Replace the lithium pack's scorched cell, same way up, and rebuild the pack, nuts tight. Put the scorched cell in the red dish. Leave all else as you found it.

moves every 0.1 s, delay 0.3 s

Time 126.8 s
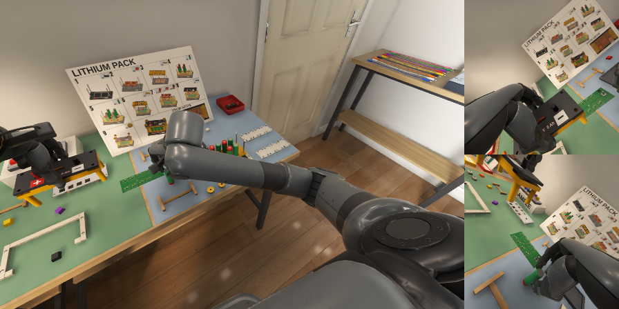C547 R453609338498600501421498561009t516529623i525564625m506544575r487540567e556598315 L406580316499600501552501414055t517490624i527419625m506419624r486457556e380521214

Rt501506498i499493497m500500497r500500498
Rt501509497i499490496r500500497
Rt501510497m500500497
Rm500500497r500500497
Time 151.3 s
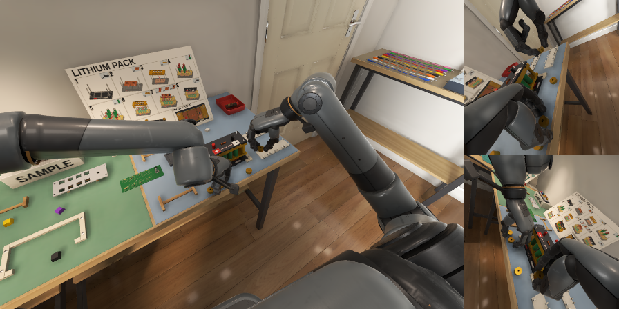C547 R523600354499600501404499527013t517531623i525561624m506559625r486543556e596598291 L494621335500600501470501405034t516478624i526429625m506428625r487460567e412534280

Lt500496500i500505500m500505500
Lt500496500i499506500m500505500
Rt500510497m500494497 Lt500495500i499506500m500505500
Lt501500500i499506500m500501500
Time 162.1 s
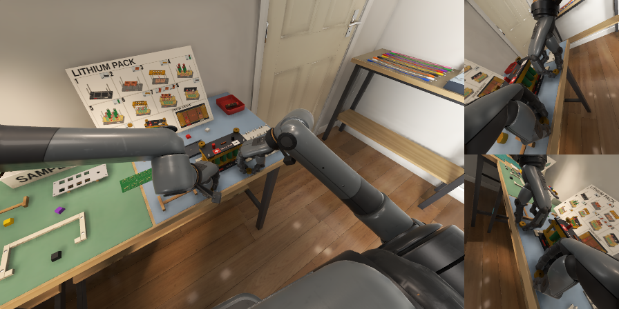C547 R515621348499600500403499525013t517533623i525563625m506561625r487541563e596603283 L486621330501600501469502405013t517470624i525440625m506440624r487460563e403534274

Rt501510497r500501497
R500491500 L500493501
R499476501 L500479501r500499498
R499463501r500501498 L500466500
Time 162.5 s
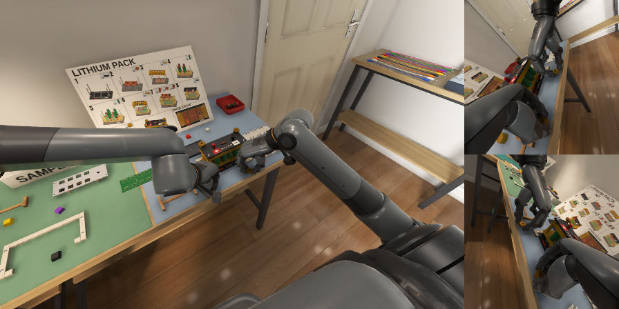C547 R515621348499600500403499525013t517532623i525562624m506560625r487541560e596603283 L486621330501600501469502405013t517470624i525440625m506440624r487460559e403534274

R500456499 L500460499
R500456501500502500500 L500457502
R498463505500505500500 L500459506
R497473509500509500500 L499467515
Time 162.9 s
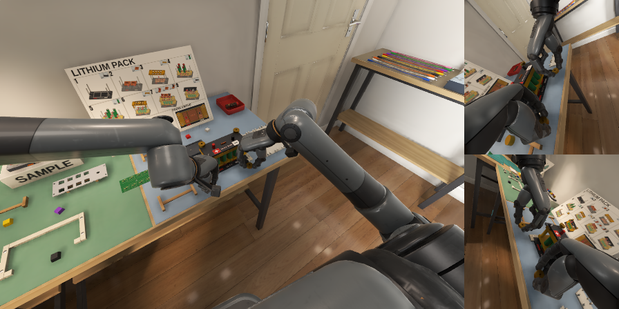C547 R515612348499600500403499525013t517532623i525562624m506560625r487542558e596601287 L486613330501600502469502405013t517469624i525440625m506440624r487458557e402529272

R496483513500514500500e493496512 L499480528
R496492515499517500500 L499492535
R496497516500517500500 L498498535
R496499516500517500500 L498503527
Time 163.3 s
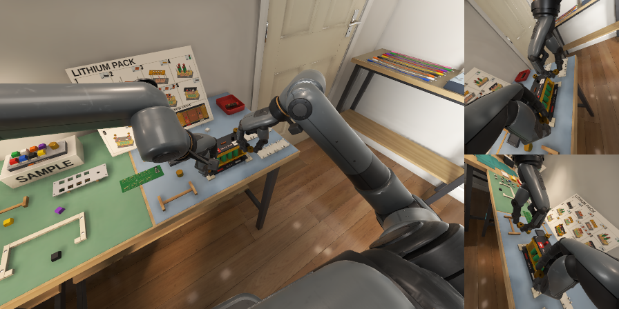C547 R515596350499600501405499533013t517532623i525562624m506560625r486542556e595596295 L485596333501600502469502405013t517469624i525440625m506440624r487458556e401522268

R495499515500518500500 L499507514
R495500515500518500500 L500508505
R496500515500517500500 L500504502
R497503513501514500500
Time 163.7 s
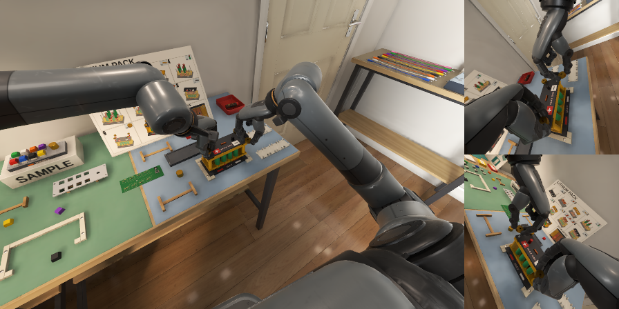C547 R513594357500600500417500556013t517532623i525562624m506560625r486542556e592595298 L485594347501600501469501405013t517469624i525440625m506440624r487458556e405526273

R497507509501510500500 L500500500
R498508504500506500500
R500504502500503500500
R500502501
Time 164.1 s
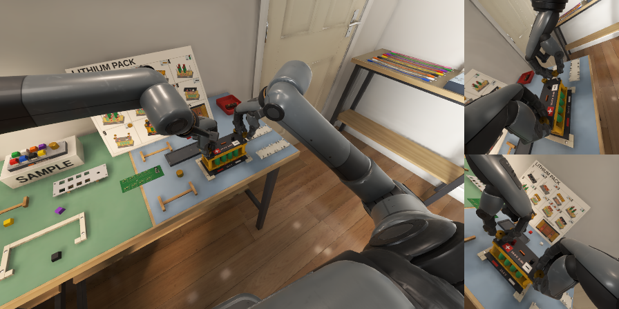C547 R511594364499600500434500575013t517532623i525562624m506560625r486542556e590595302 L485597349501600502469502405013t517469624i525440625m506440624r487458556e406527274

hold
hold
hold
hold
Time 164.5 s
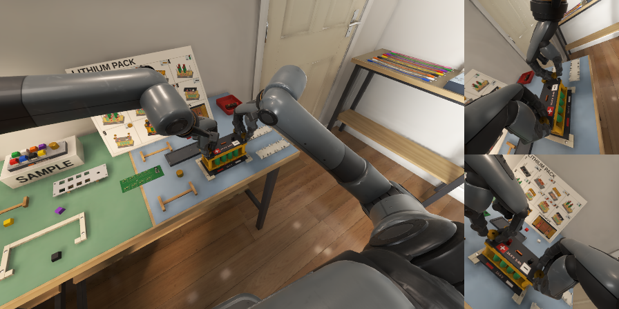C547 R510596365499600500438500579013t517532623i525562624m506560625r486542556e589595302 L485597349501600502469502405013t517469624i525440625m506440624r487458556e406527274

hold
R501502499 L501503500
R501505499 L501505500
R500506499 L501506499
R500505500 L501504499
R500503500 L500503500
L500501500
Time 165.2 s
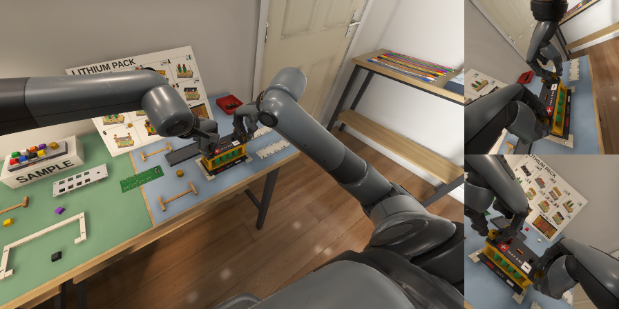C547 R511598365499600500438500578013t517532623i525562624m506560625r486542556e590596301 L485598349501600502469502405013t517469624i525440625m506440624r487458556e406528274

hold
Lt501489496i499507497r500499500
Rt500507498i500496499m500496498 Lt500491498i500505498m500504499
Rt500502500i500499500m500499500 Lt500497500i500502500m500501500
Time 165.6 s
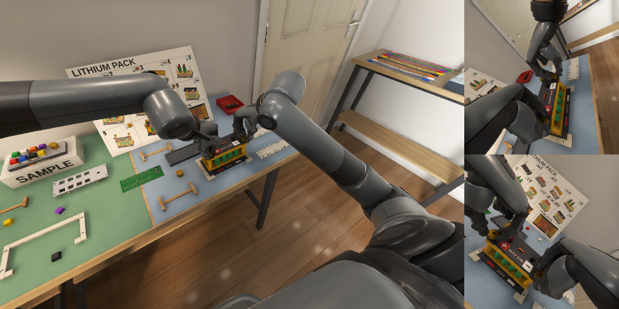C547 R511599365499600500438499578013t517532623i525562624m506560625r486542556e590596300 L485599349501600502469502405013t517469624i525440625m506440624r487458556e406528275

Rt500499500i500501500m500501500 Lt500501500i500499500m500499500r500501500
Rt500499500i500501500m500501500 Li500498500
Rt500498500i500502500m500502500 Lt500501500i500498500m500498500
Rt500498500i500503500m500503500 Lt500502500i500497500m500498500
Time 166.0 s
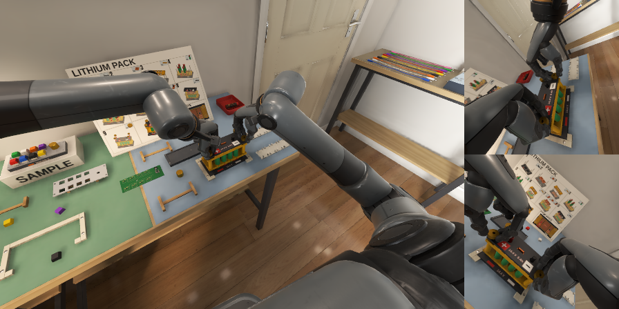C547 R511599365499600500438500578014t517532623i525563624m506560625r486542556e590596300 L485599349501600502469502405014t516470624i525440625m506440625r486457556e406528275

Rt500495500i501506500m500508500r500499502 Lt500505500i501493500m500494500r500500502
Rt500493500i501508500m500509500r500499505 Lt501508500i501490500m500490500r500501505
Ri500505500r500499505 Lt501506500i501492500m500492500r500500506
Rt500496500r500499506 Lt500503500i500496500r500501506
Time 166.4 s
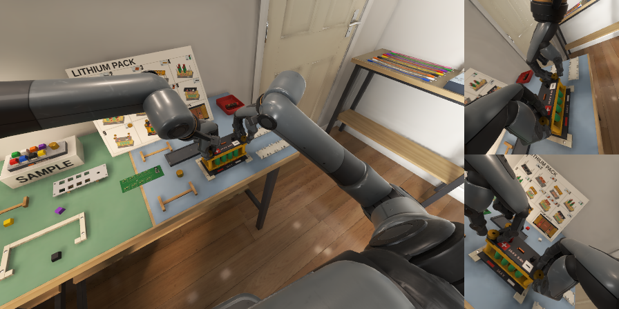C547 R511599365499600500438500578019t517529624i525565625m506563625r486542556e590596300 L485599349501600502469502405018t516472624i525437625m506437625r487458556e406528275

Rr500499505 Lr500501505
Rr500499504 Lr500501504
Rr500500503
hold
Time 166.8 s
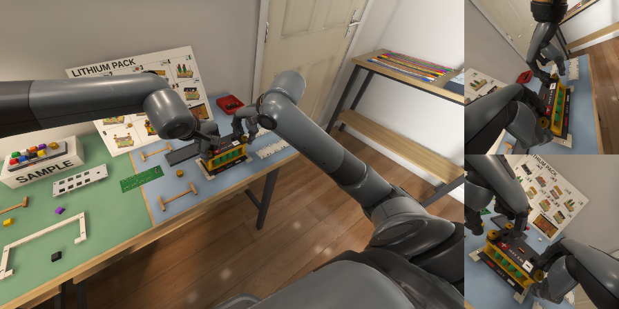C547 R511599365499600500438500578033t517523624i526572625m506571625r487541562e590596300 L485599349501600502469502405034t517479624i526428625m506428625r487459562e406528275

hold
hold
R500498499 L500499500
R500491499 L500492500
R500484500 L500484500
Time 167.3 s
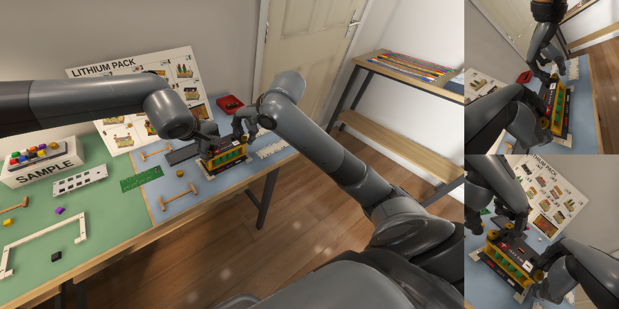C547 R511599365499600500438500578034t517522624i526572625m506572625r487540567e590596300 L485599349501600502469502405035t516479624i526428625m506428625r487460566e406528275

R499482500 L500482499
R500485500 L500485499
R500491500 L500492500
hold
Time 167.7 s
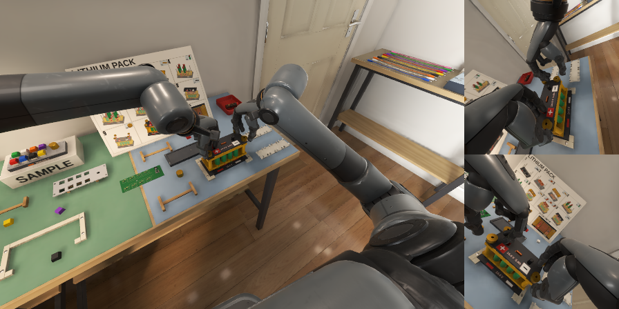C547 R511594365499600500438499578034t517522624i526572625m506572625r487540567e590595302 L485595349501600502469502405035t516479624i526428625m506428625r487460566e406527274

hold
hold
Lt500499499
Lt500503500i500495501m500504498
Lt500514501i501484502m500517487
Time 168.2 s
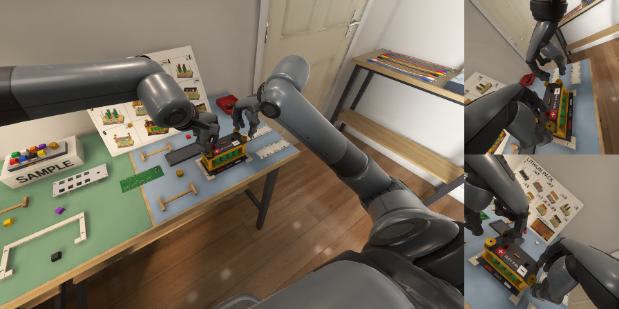C547 R511591365499600500438500578034t517522624i526572625m506572625r487540567e589594304 L485592349501600502469502405035t516479624i526428625m506428625r487460566e406525273

Lt500526500i502474500m500526469
Lt501529498i503473498m500523461
Lt501522497m500510469
Lm500502481
Lm500500491
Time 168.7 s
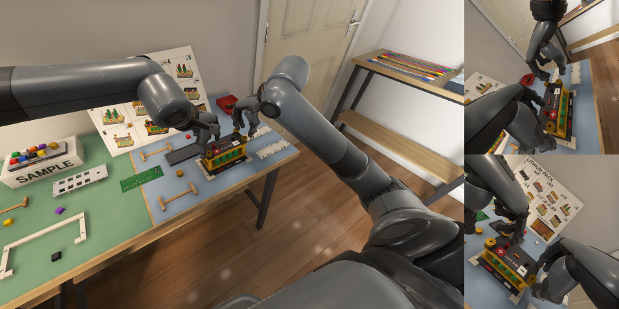C547 R511591365499600500438500578034t517522624i526572625m506572625r487540567e589594304 L485592349501600502469502405051t516497625i528407626m506451603r487460566e406525273

Lm500500495
hold
hold
hold
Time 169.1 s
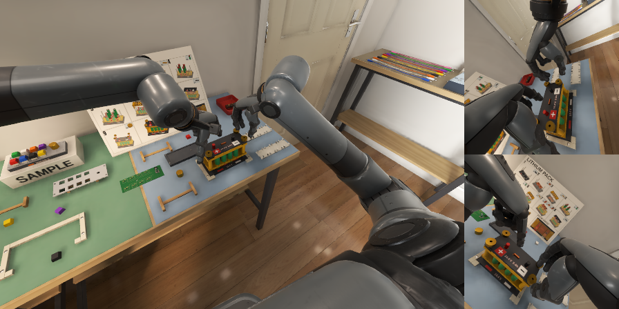C547 R511591365499600500438500578034t517522624i526572625m506572625r487540567e589594304 L485592349501600502469502405071t517513622i529395624m506456576r487460566e406525273

Rt500496501i500505502m500496498
Rt500486502i501516503m500483487
Rt500474500i502526500m500473468
Rt501471497i503526497m500478459
Rt501478496i502518496m500491469
Ri501509498m500500483
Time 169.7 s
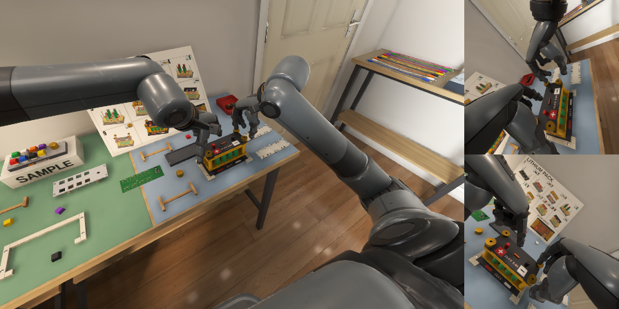C547 R511591365499600500438500578042t516514625i527583627m506560617r487540567e589594304 L485592349501600502469502405071t517513622i529395624m506456575r487460566e406525273

Rt500495499m500500492
hold
hold
hold
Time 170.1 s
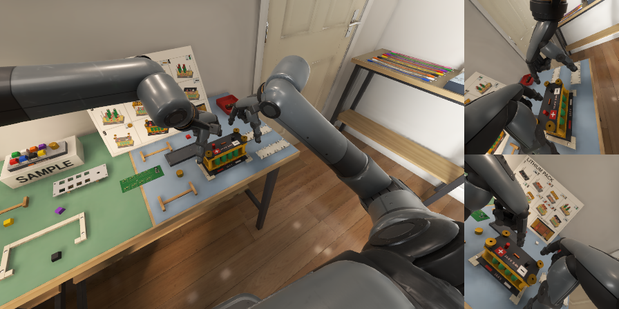C547 R511591365499600500438500578071t517488622i529606624m506545579r487540567e589594304 L485592349501600502469502405071t517513622i529395624m506456575r487460566e406525273

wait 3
Rt500505501i500495501 L499499498500493500500t499489502i499509501
Rt500510502i499490502 L498500496500486500500
Rt499511502i499492501 L499500495500483500500e511485501
Ri500495500 L499500495500483501500t500497500i500502500
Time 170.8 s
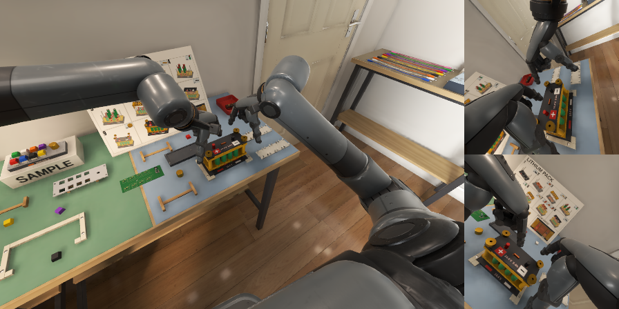C547 R511591365499600500438500578072t517487622i529606624m506544575r487540567e589594304 L485592349501600502469502405071t517513622i529395624m506456575r487460566e406525273

Rt500504500i500496500 L499500495499484501500t501497501i500504501m500500499
R500500500500499500500i500498500m500500499 L499500495499484500500t501500500i500503500m500501500
R504501498500495500500t501506501i500494501m500500497r500500498 L499500495500484500500t500498500
R510502497500490500500t500499500i500499500m500500499r500499500 L499500494500484501500t500495500i500505500m500500498r500500499
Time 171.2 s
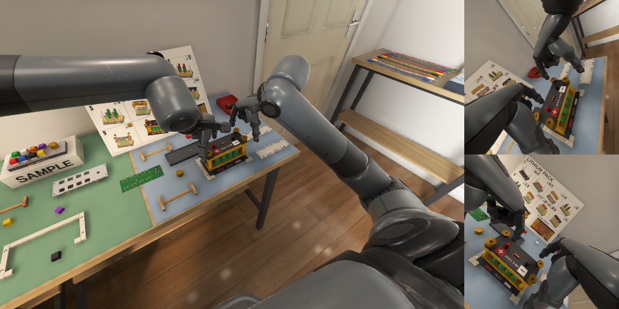C547 R511591365499600500438500578056t517497624i528596625m506544575r487540567e589593304 L484592347501600502492502400056t516502624i528404625m506456575r487460566e410520274

R512502496500489500500t500504500i500496500r500500499 L500501494500485501500t500501500i500499500m500499500r500500501
R511501497500490501500t500498499i500502499m500500502r500500501 L500500496500486500500t500501500i500499500
R506500498500494500500t500502500i500498500m500500501 L499500498499491500500m500500501r500500501
R502500499500497500500t500497500i500503500 L499500499
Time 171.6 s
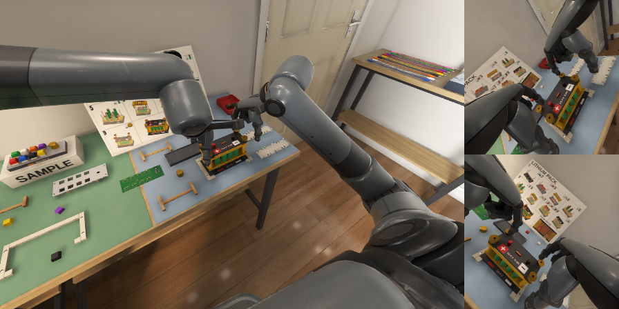C547 R513592364500600500432500573050t517502624i528591626m506544573r487540566e591594302 L484592344500600501516501401051t517499624i528408625m506457575r487460566e414517275

R500500500t500498500 L499501499500499500500
L500500500
hold
hold
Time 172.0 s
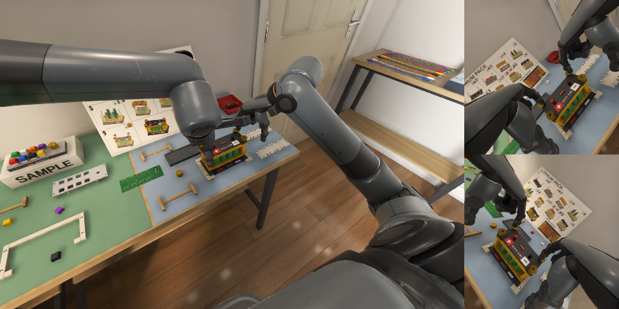C547 R516592363499600500425499566050t517501624i528591625m506544575r487540567e592594300 L484592343500600500529500404052t517500624i528407625m506456575r487460567e417516276

hold
L501510499500501501500
R500501500 L501520499
R500509500 L501522499
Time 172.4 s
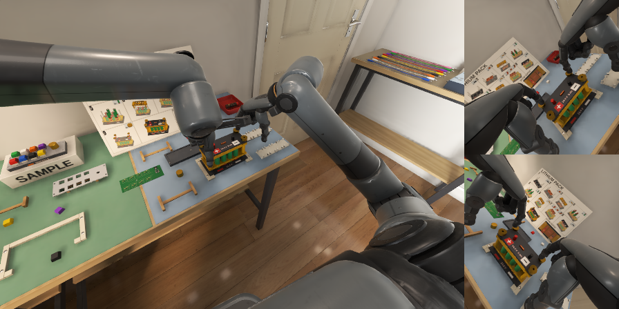C547 R516592363499600500425499566053t517500624i528593625m506544575r487540567e592594300 L484592343500600500530500405052t517500624i528407625m506456575r487460567e417516276

R501517500 L501517500
R503517501 L501514500
R507513501 L500511500
R515508500 L500511499
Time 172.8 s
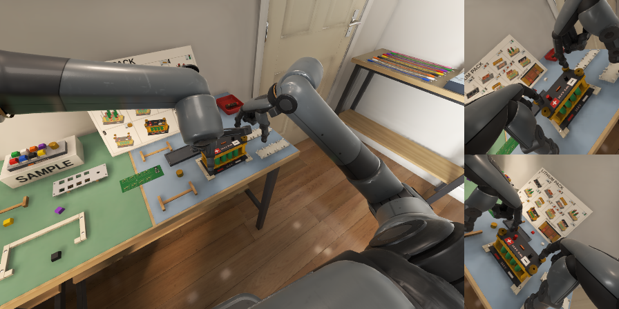C547 R516594363499600500425499566053t517500624i528593625m506544575r487540567e593595299 L484598343499600500529501404052t517500624i528407625m506456575r487460567e418518278

R522504497
R520502490 L499510500497500501500
R512501483i499493501 L499510500
R498501479i499489502
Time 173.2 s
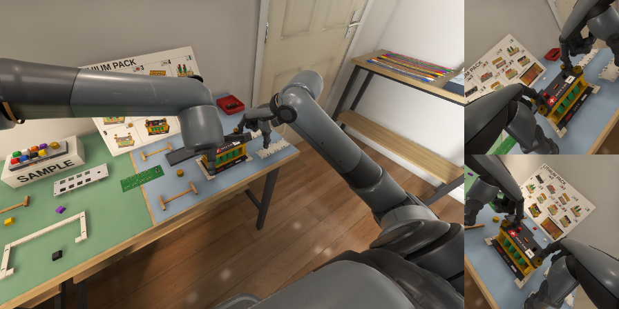C546 R519599364499600501425499566054t517500624i528594625m506544575r487540567e595597296 L485601344500600503529503404053t517500624i528406625m506456575r487460567e419519280

R483501480i499489501
R476502493499498499500
R479501509i500501500
R489501519i500503500 Li500504501
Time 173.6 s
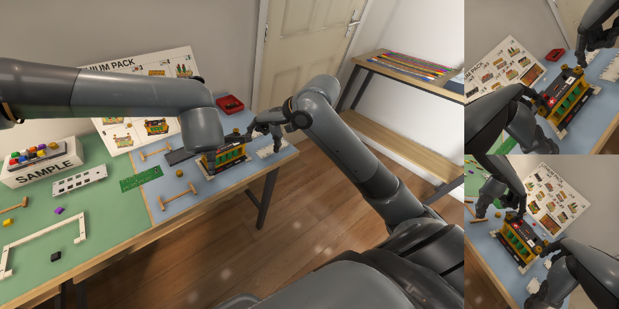C547 R524599358498600501426498568053t517500624i528593625m506544575r487540567e598598288 L484601344499600504530505405053t517500624i528406625m506456575r487460567e418519279

R501501522i501505500 Li500504501
R514501517 Li500505501
R523501508
R521501495 Li500506501
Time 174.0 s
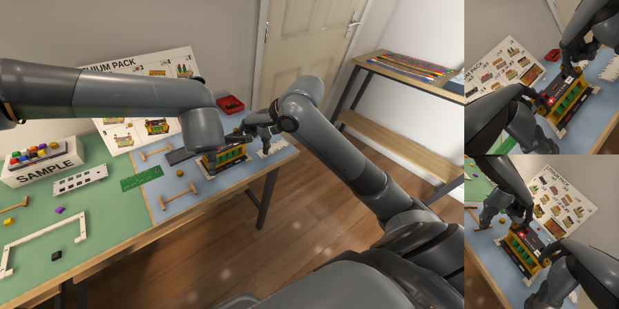C547 R517599359499600500425499566052t517499624i528591625m506544575r487540567e595597294 L485601344499600504529504404054t517500624i528404624m506456575r487460567e419519280

R513501484i499492501
R498501479i499489502
R484501480i499489501 Li500505501
R476502492
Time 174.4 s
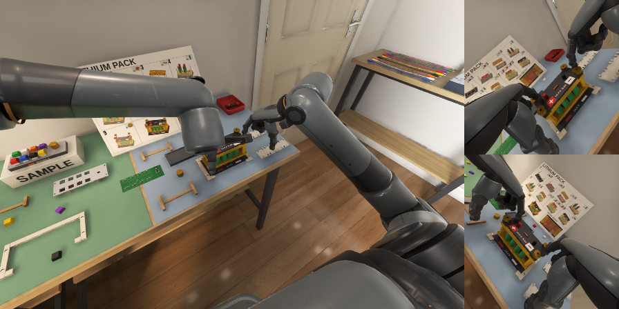C547 R523599362499600501425499567057t517499624i529602624m506544575r487540567e597597291 L485601344499600504529504404053t517500624i528406625m506456575r487460567e419519279

R479501508i500500499
R490501519i500503500
R503501522i501504500 Li499507501
R515501517i501505500
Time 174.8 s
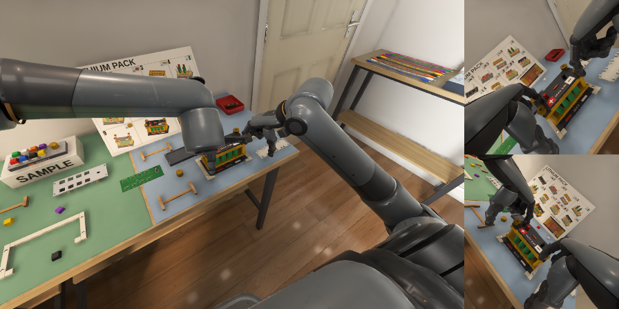C546 R520599356499600501426499567051t517500624i527589625m506544575r487540567e598597291 L485601344499600504529505404053t517500624i528405625m506456575r487460567e419519280

R523501508 Li499508501
R521501495
R512501484i499492502 Li499508501
R498501479i499490502
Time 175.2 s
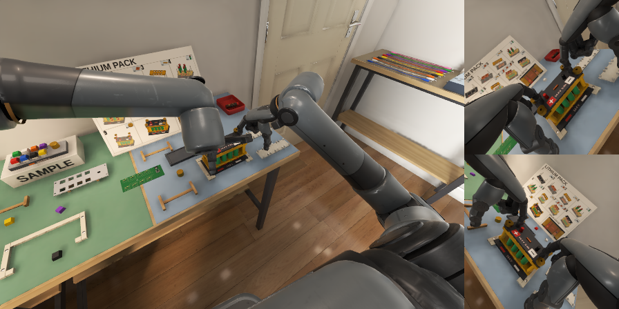C547 R519599362499600500425499566055t517499624i528597624m506544575r487540567e596596295 L485601344499600504529504404053t517500624i528405625m506456575r487460567e419519279

R484501480i499491502
R477503491i500497500
R480501508i500500499
R490501519i500502500
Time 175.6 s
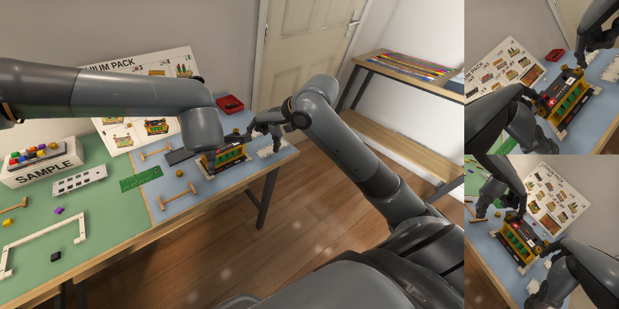C547 R524599358499600501427498568053t517499624i528592625m506544575r487540567e598597289 L484601344499600505530505405052t517500624i528407625m506456575r487460567e418519279

R502501522i500504500
R515501518i501506500
R523501509 Li499509500
R521501494
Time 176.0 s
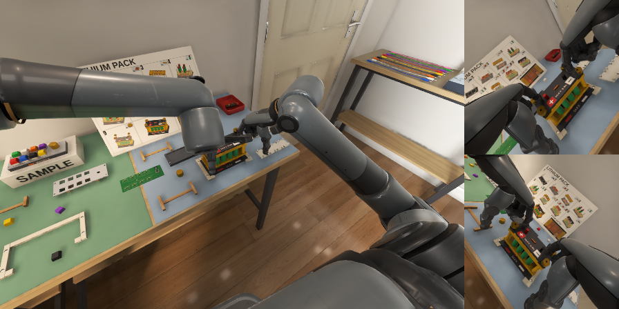C547 R517599359499600500425499566050t517499624i527588625m506544575r487540567e596596294 L485601344499600505529505404053t517500624i528406625m506456575r487460567e419519280

R513501483i499493501
R498501479i499490501
R483501480i499490501e497506497 Li499507501
R476502491
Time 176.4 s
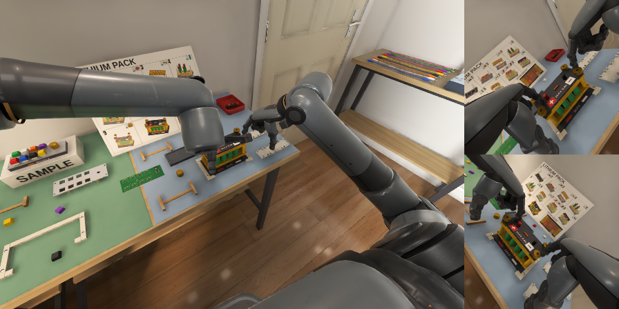C547 R524599362499600501425499567057t517499624i529601624m506544575r487540567e598596291 L485601344499600505529505404052t517500624i528407625m506456575r487460567e419519279

R479501508i500500499
R491501519i500502500
R502501521i501504500 Li499509502
R505501516i501505500
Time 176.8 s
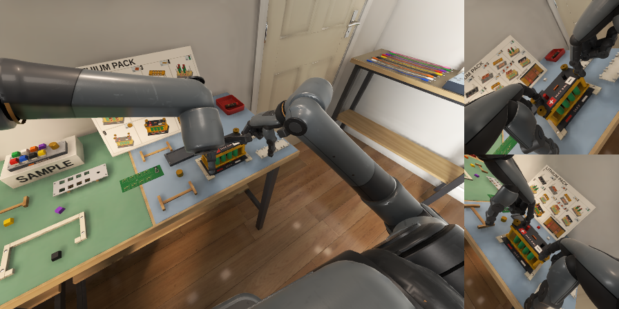C546 R519599356499600501425499567051t517500624i527590625m506544575r487540567e598597291 L485601344499600504529505405053t517500624i528406624m506456575r487460567e419519280

Ri500501500
hold
Ri500499500
Ri500498501
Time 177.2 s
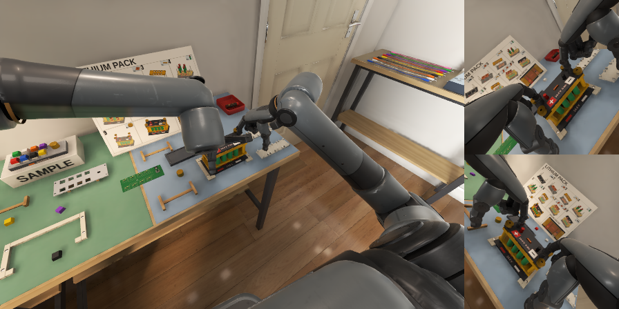C547 R517599362499600500425499566054t517499624i528595625m506544575r487540567e595596296 L485601344499600504529504404053t517500624i528406625m506456575r487460567e419519280

Ri500497501
R500501502i500496501 Li499509500
R500502503
Ri500496500
Ri500496500
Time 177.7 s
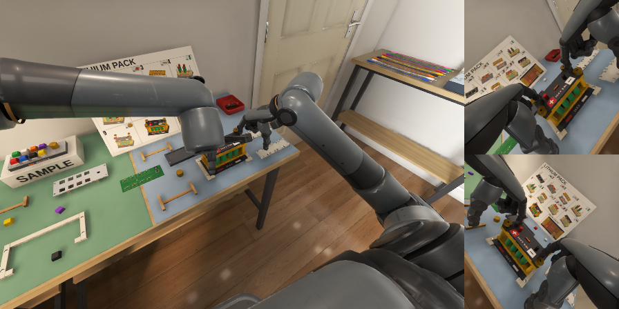C547 R518599363499600500425499566054t517499624i528595625m506544575r487540567e595596295 L485601344499600505529505404052t517500624i528407625m506456575r487460567e419519279

hold
hold
R510501502
R520501501
R519500492
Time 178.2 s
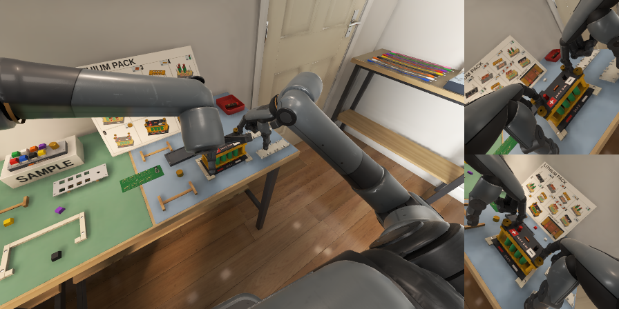C547 R518600363499600500425499566053t517499624i528593625m506544575r487540567e595596295 L485601344499600505529505404052t517500624i528407625m506456575r487460567e419519279

R511500483i499494501
R497500480i499493501 Li499508501
R484500482
R479500495i500500499
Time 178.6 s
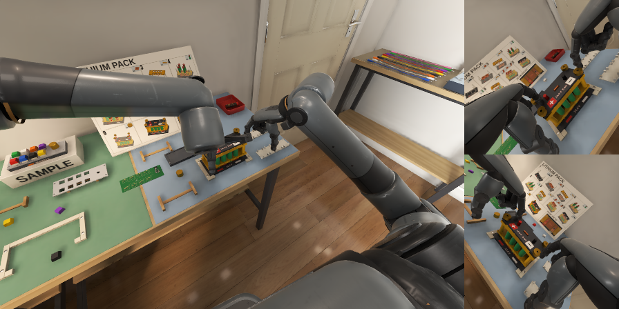C547 R524600361499600501426499567054t517499624i528595625m506544575r487540567e598596291 L484601344499600505529505404052t517500624i528408625m506456575r487460567e419519279

R481501509i500503500
R491501519i500504500
R502501523i501507500
R514501519i501505499
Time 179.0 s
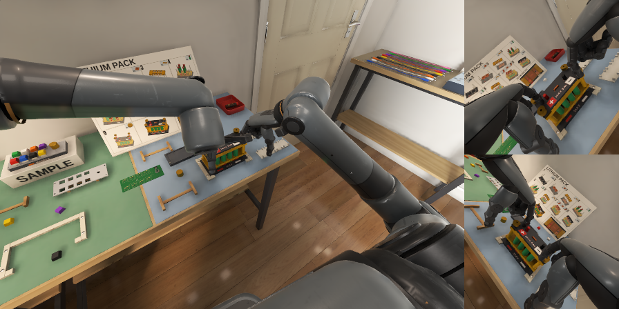C547 R518599357499600501425499566050t517499624i527587625m506544575r487540567e598597291 L485601344499600504529505404053t517500624i528407625m506456575r487460567e419519280

R522501508
R519501493
R511500483i500496501
R497501480i499494501 Li499508502
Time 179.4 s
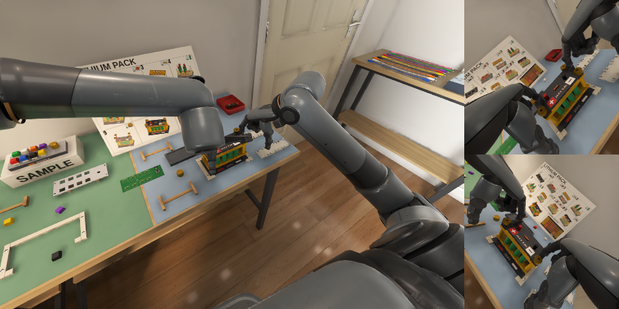C547 R520599363499600500425499566055t517499624i528597624m506544575r487540567e596595295 L485601344499600504529505404052t517500624i528407625m506456575r487460567e419519279

R484502481i499491502
R474503489i499492501
R475502506
R487501519i501504500 Li499509500
